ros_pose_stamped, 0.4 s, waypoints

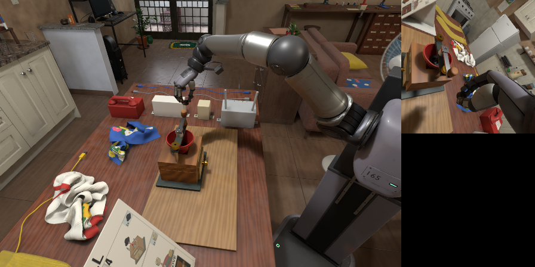R 277 -612 1096, 0 0 -100, 95 -31 0, 11, tips 13 25 105, 20 50 105, 5 49 106, -8 36 47. Base. Camera 713 -104 1501, -54 -54 -65, -70 72 -1
pose: {position: {x: 0.2774, y: -0.6123, z: 1.0960}, orientation: {x: 0.809, y: 0.587, z: 0.001, w: 0.001}}
gripper: {position: 0.0112}
thumb: {thumb_x: 0.0128, thumb_y: 0.0254, thumb_z: 0.1049}
index: {index_x: 0.0195, index_y: 0.0498, index_z: 0.1054}
middle: {middle_x: 0.0049, middle_y: 0.0487, middle_z: 0.1059}
ring: {ring_x: -0.0083, ring_y: 0.0355, ring_z: 0.0475}
base: {forward: 0.0000, left: 0.0000, turn_left: 0.000}

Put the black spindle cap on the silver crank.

pose: {position: {x: 0.3389, y: -0.5646, z: 1.1243}, orientation: {x: 0.795, y: 0.607, z: 0.001, w: 0.000}}
gripper: {position: 0.0000}
thumb: {thumb_x: 0.0135, thumb_y: 0.0361, thumb_z: 0.1015}
index: {index_x: 0.0188, index_y: 0.0456, index_z: 0.1041}
middle: {middle_x: 0.0047, middle_y: 0.0424, middle_z: 0.1032}
ring: {ring_x: -0.0083, ring_y: 0.0359, ring_z: 0.0467}
